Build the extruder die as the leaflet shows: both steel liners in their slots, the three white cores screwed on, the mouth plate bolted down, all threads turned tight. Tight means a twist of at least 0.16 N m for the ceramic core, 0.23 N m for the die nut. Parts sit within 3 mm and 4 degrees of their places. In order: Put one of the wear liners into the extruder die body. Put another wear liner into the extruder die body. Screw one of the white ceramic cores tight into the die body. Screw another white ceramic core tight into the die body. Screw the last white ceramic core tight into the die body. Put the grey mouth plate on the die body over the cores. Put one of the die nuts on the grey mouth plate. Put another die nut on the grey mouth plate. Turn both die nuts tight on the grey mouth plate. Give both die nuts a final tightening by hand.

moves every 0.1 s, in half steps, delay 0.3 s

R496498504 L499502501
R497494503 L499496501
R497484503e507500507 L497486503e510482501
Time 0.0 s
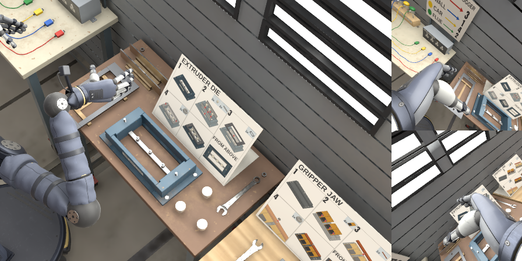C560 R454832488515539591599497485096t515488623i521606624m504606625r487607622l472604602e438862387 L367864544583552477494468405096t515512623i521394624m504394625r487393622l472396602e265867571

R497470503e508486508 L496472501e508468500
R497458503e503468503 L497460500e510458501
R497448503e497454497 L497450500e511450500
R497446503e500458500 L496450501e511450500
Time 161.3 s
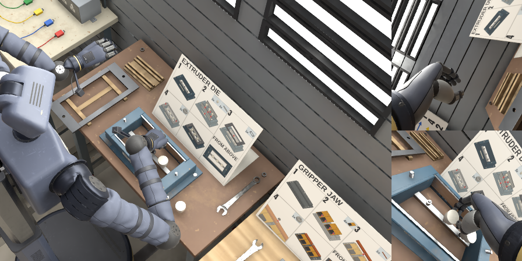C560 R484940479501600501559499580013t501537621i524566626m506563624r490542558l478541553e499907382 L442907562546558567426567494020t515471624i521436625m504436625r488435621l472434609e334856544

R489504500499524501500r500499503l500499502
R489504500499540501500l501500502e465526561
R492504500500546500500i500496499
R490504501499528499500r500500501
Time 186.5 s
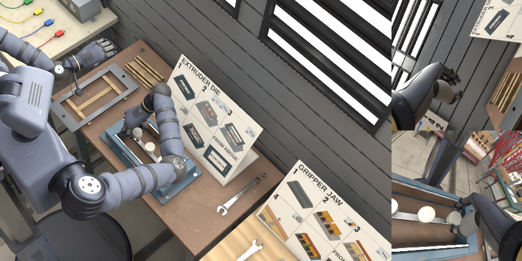C560 R468937493500600500408500462031t515520624i524565625m507566625r490543556l478542551e505884427 L441907562546558567426567494020t515471624i521436625m504436625r488435621l472434609e334856544

R503506497
R501510496
R501510496
R501508496t502515497
R503506497
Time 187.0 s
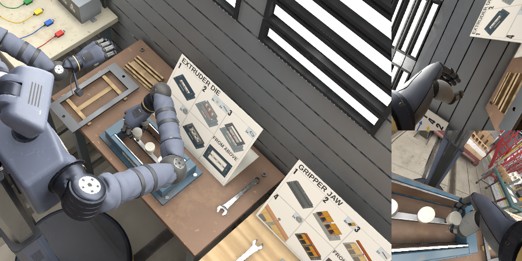C560 R468938493500600500407500462031t515520624i524565625m507566625r490543556l478542551e505884427 L441906562546558567426567494020t515471624i521436625m504436625r488435621l472434609e334856544

hold
hold
hold
R501502496500542500500
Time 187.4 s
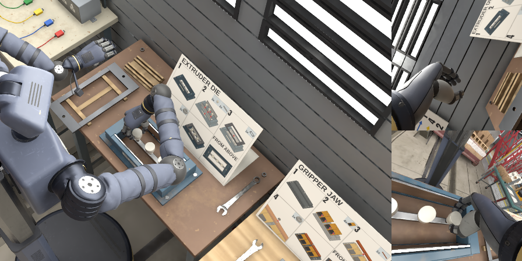C560 R468939493500600500408500462031t514520624i524565625m507567625r490543556l478542551e504885427 L441907562546558567426567494020t515471624i521436625m504436625r488435621l472434609e334856544

R500502497500582500500
R501502499500598500500
R501502499500600500500e514520438
R501502499500600500500t504514497i498493498m499492497
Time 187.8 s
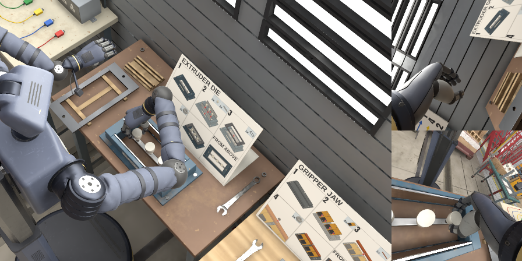C560 R468939493501600500400501491031t514520624i525565625m507567625r490543556l478542551e507888419 L441907562546558567426567494020t515471624i521436625m504436625r488435621l472434609e334856544

R501504499501598501500
R503502497501598501500
R503502497501600501500
R503502497501600499500
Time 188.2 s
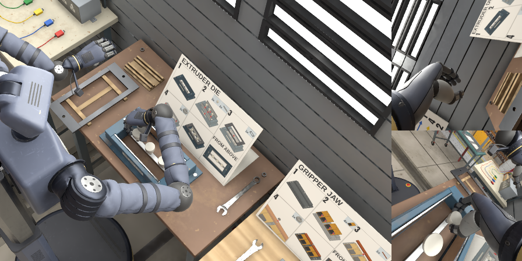C560 R468939494501600499415501553031t514521624i524565625m506567625r490543556l478542551e510891407 L441907562546558567426567494020t515471624i521436625m504436625r488435621l472434609e334856544

R503502497501600499500
R503502497500600500500
R503502497500600500500
R503502497501600499500
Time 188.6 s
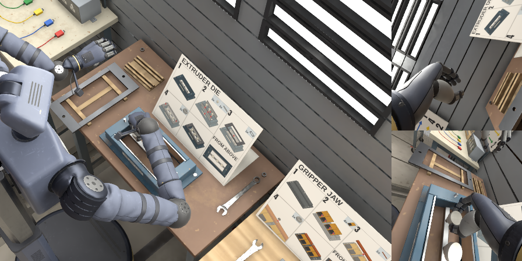C560 R468939494500600499473501596031t515521624i524566625m506567625r490543556l478542551e508897395 L441907562546558567426567494020t515471624i521436625m504436625r488435621l472434609e334856544

R503502497501600499500
R503502497499600499500
R503502497499594499500t500510498i499494498m500494498
R501500499499562499500t500504500i500498500m500498500
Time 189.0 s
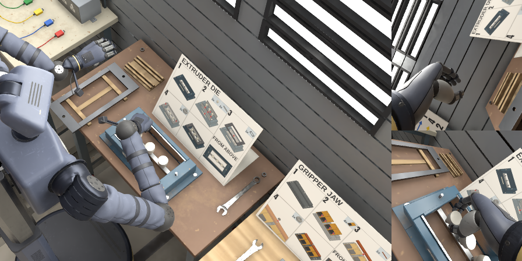C560 R469939494499600501545500589031t516521624i524566625m506567625r490543556l478542551e496909396 L441907562546558567426567494020t515471624i521436625m504436625r488435621l472434609e334856544

R500500497499518499500t500499500i500501500m500501500
R499500496500466500500t501498500i500503500m500502500
R497500494500424500500t501497500i500504500m500503500e557476477
R497502494500404500500t500496500i500504500m500504500
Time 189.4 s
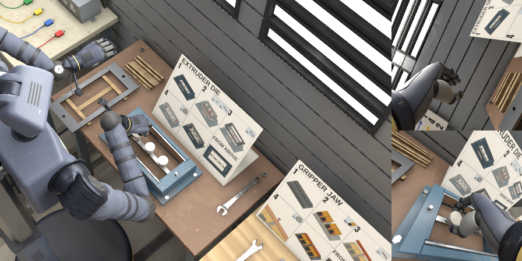C560 R469939494500600500585500553032t515520624i524566625m506567625r490543556l478542551e480917406 L441907562546558567426567493020t515471624i521436625m504436625r488435621l472434609e334856544

R499504496499400501500t500499500
R500502497500400503500t500501500m500502499 L501500499
R501502496501400501500
R503502494501400501500i500503500m500502500r500499502l500499501
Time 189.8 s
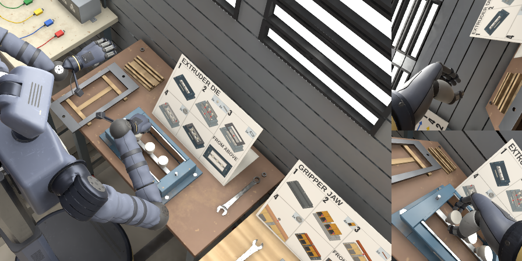C560 R469939494500600500543500590040t516516624i524571625m506572625r490543556l478542551e491912399 L441906561546558567426567494020t515471624i521436625m504436625r488435621l472434609e334856544

R504502496500400503500l500499503
R504502499500402503500r500497504l500499503
R506502500500402503500t499500500i500501500m500501500r500499505l501498504
R503502500500400503500l501499505
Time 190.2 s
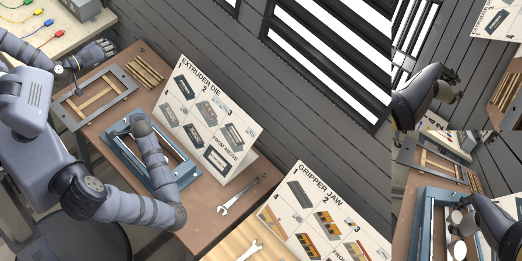C560 R468939493501600499470501595041t516518624i524573625m506574625r490542557l478541552e506900394 L441906562546557567426567494020t515471624i521436625m504436625r488435621l472434609e334856544

R503502500500400503500r500500503
R501502499500400500500r500500502
R500500500500400500500r500500502l500500502
R500500500499400501500r500500502
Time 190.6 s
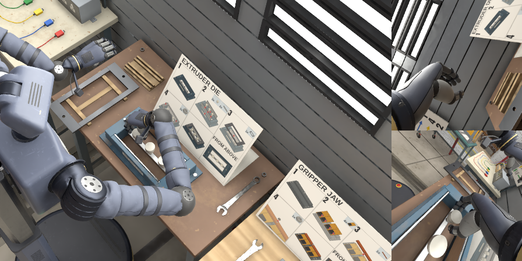C560 R469939493500600500414500550042t515518624i524575626m506575625r490541562l478539557e512890403 L441906562546558567426567494020t515471624i521436625m504436625r488435621l472434609e334856544

R500502497499406501500t500504500i500495500m500497500r500500502
R500502497500440500500t500505500m500496500
R500500497499476499500i500494500m500496500r500500501l501500500
Rt500504500i500495500m500496500
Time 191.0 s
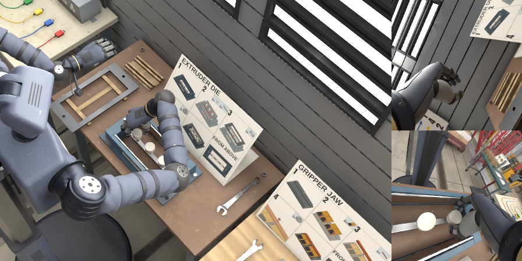C560 R469939494500600500402500478042t515518624i524575626m506575625r490540565l478539559e507886421 L441906562546558567426567494020t515471624i521436625m504436625r488435621l472434609e334856544

R501502496500510500500t500499500i500499500m501496500
R501504499500550500500t500501500i500498500m501499501
R501504499500592500500t501506499i499496499m500499500e521520442
R504502496500610500500t501512498i499493499m499497499r500500497l500500497 L504500496
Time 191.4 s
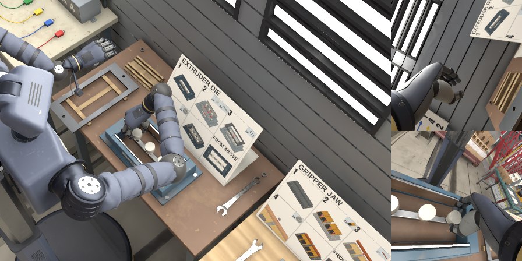C560 R469938493500600500407500463034t515521624i524569626m506570625r490540566l479539560e505884427 L441906562546558567426567494020t515471624i521436625m504436625r488435621l472434609e334856544

R504502496500612500500t502516497i499492498m499494498
R503502497501608501500t503513497m500494497r500500497l501500497
R501502499501602501500t503514497i498490497m500492497r500500497l501501498e497530443
R501502499503600500500t503513497l501501498
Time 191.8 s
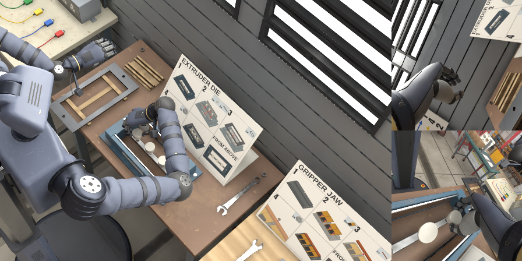C560 R469939493501600499403501526032t514523624i524569626m506570626r490540564l479539558e510887414 L441906562546558567426567494020t515471624i521436625m504436625r488435621l472434609e334856544

R503502497503598500500r500500497l500500498
R503502497501600499500t503514497i499490498r500500497l500500498e458554491
R503502497500608500500
R503502497500612500500r500501497l500501498
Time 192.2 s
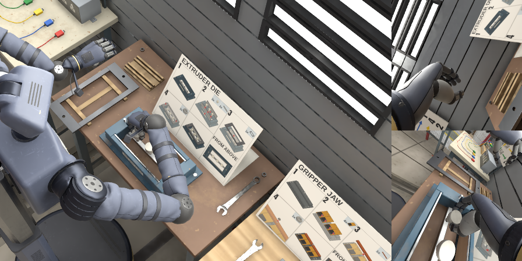C560 R469939494500600499449501586031t514524624i524569625m506569625r490540561l479540555e511893398 L441907562546558567426567494020t515471624i521436625m504436625r488435621l472434609e334856544

R503502497501614499500
R503502497501614499500
R503502497500614497500m500493498r500501499l500501499e398550588
R501500496499594499500
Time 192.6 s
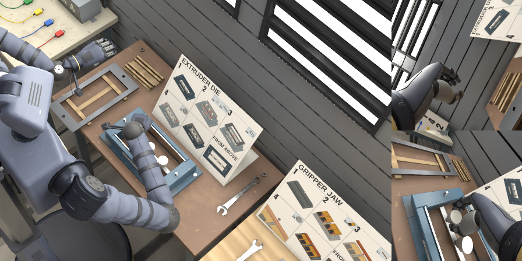C560 R469939494499600499525501597031t515524624i525569626m506569625r490541558l479540553e500905394 L441906562546558567426567494020t515471624i521436625m504436625r488435621l472434609e334856544

R501500496499550499500
Rt501512498i498491498m500495499r499501499l500500499
Rt502511498i498492498
Rt502510498
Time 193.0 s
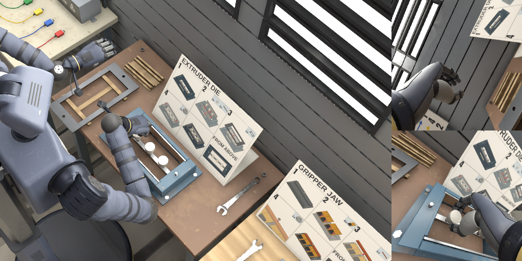C560 R469939493499600500583500555031t515523624i525569626m506569625r490542557l478542552e482916405 L441907562546558567426567493020t515471624i521436625m504436625r488435621l472434609e334857544

Rt500506499i499495499m500497499
R500502497500504500500t499501500i500499500m500500499
R501502496500484500500t499499500i500501500m500502500r501500500l500500501
R503502497500436500500t500498500i500503500m500503500e545478483
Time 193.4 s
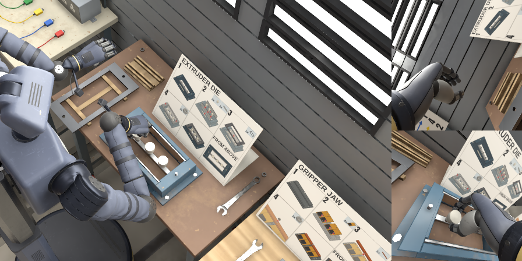C560 R469939493500600500585500553031t516523624i524569626m506569626r490542556l478541551e481917406 L441906562546558567426567494020t515471624i521436625m504436625r488435621l472434609e334857544

R501502499500400500500t500496500i500503500m500504500
R503504497500388500500t500495500i500506500m500504500r500499502l501500501
R503504497501386501500t500497500i500504500r500499504l501499504e582440477
R501502499500384503500t500499500r500497505
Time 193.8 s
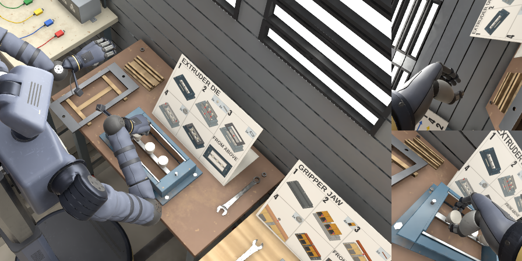C560 R469939494500600500565500576036t515521625i524571626m506572626r490542556l478541551e485915403 L441906562546558567426567494020t515471624i521436625m504436625r488435621l472434609e334856544

R501500499500388503500r500499506l500498505
R501500499501396504500t500501500l500500503
R503502497501400504500r499501503l500500502
R504502499501400501500r500500502l500500502
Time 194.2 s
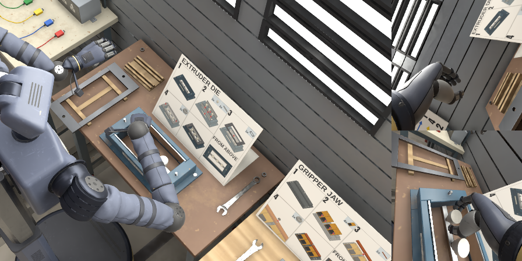C560 R469939493501600499485501599043t515518625i524576626m506575626r491540560l478540555e504902394 L441906561546558567426567494020t515471624i521436625m504436625r488435621l472434609e334856544

R503500500501400501500i499499499r500500502l501499502e493478586
R500500500500396503500
R500500500499390501500
R500500500499386501500
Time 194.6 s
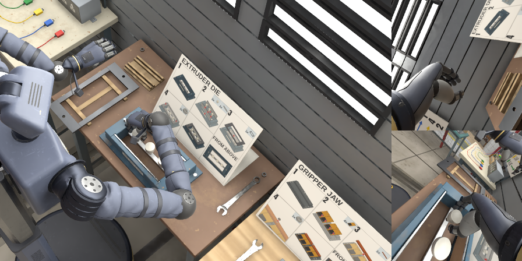C560 R469939493501600500422501562042t515518625i524576626m506575626r490540564l478540558e512890400 L441906561546558567426567494020t515471624i521436625m504436625r488435621l472434609e334856544

R499500499499388501500t500503500i500498500m500497500
R499500499499422501500t500505500i500496500m500495500
R500500497500466500500t500505500m500495500
Rt500505500i500496500m500494500
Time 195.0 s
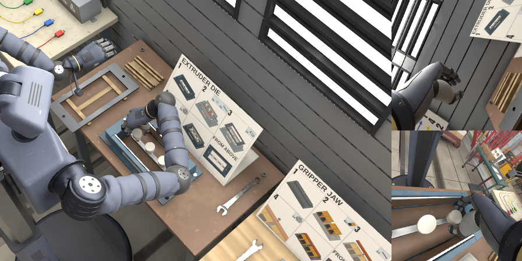C560 R469939494500600500401500485042t515518625i523575625m506575626r490540566l479539559e508886419 L441906562546558567426567494020t515471624i521436625m504436625r488435621l472434609e334856544

R501502496500506500500t499500500i500496501
R501504496499542499500i500496500m500499499
R503504497499584499500t501505499i500499500m500497499e520518449
R503504497500606500500t502512498i500498499m500495498r500500498l500500498
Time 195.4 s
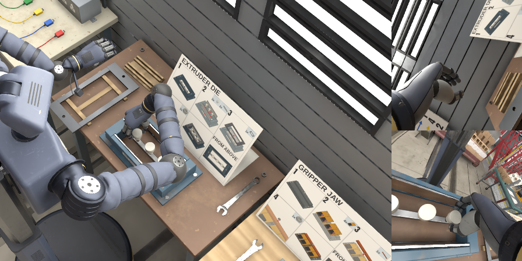C560 R469939494500600500408500461034t515522625i523571625m506570626r490540566l479539559e505883428 L441906562546558567426567494020t515471624i521436625m504436625r488435621l472434609e334856544

R503502497501612501500t502517496i499496498m500492497r500500497
R503502497501610501500i499494498l501500497
R501502499501604501500m499490497r500500497
R501502499503600500500i499493499r500500497l501500497e490530456
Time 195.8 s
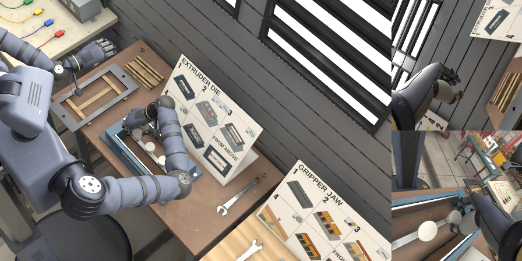C560 R469939494501600499402501522032t514523624i524570625m507570625r490540565l479539559e509887415 L441906562546558567426567494020t515471624i521436625m504436625r488435621l472434609e334856544

R501502499503598500500t502514497
R503502497501600501500r500500497l500500498
R503502497500604500500l500500498
R501502499501606499500r499501497l500500498
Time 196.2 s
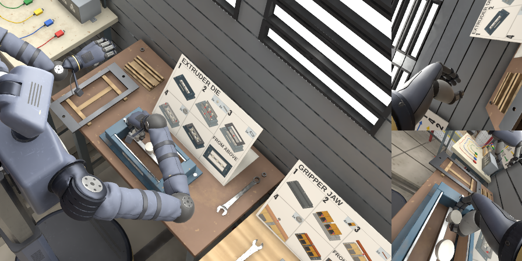C560 R469939493500600499445501584031t515524624i523570625m506570625r491540561l480539555e511892398 L441906562546558567426567494020t515471624i521436625m504436625r488435621l472434609e334856544

R503502497501610499500
R503502497499614499500
R503502497499614499500m500491497r500501499l500501499
R503502497499604499500t500510498i499495499m500494498
